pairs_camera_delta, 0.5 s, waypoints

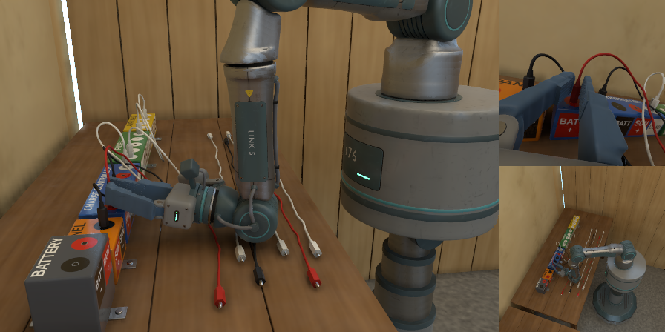R -232 38 753, -98 -18 3, 8 -32 94, 13. Base. Camera 1160, 0 -94 -34

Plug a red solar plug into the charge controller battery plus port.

position x=+19 y=+0 z=-2 rotation rx=-0.4 ry=+1.4 rz=-3.2 grip=+7 | base forward=+0 left=+0 turn_left=+0.0
